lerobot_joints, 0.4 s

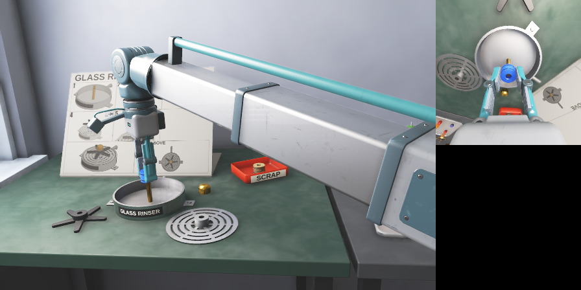R joints 9 101 193 192 0 -100 -77, 869 -134 77, 1 0 -100, 93 -37 1, 29. Torso joints 515. Base. Camera 270 370 362, 59 -75 -29, -79 -61 -6
{"j1.pos": 9.3, "j2.pos": 100.7, "j3.pos": 193.0, "j4.pos": 192.4, "j5.pos": -0.1, "j6.pos": -100.3, "j7.pos": -77.4, "grip.pos": 30, "t1.pos": 515.1, "forward.pos": 0.0, "left.pos": 0.0, "turn_left.pos": 0.0}

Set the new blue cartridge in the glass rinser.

{"j1.pos": 9.3, "j2.pos": 97.2, "j3.pos": 190.2, "j4.pos": 189.6, "j5.pos": -0.1, "j6.pos": -97.4, "j7.pos": -77.4, "grip.pos": 0, "t1.pos": 513.4, "forward.pos": 0.0, "left.pos": 0.0, "turn_left.pos": 0.0}
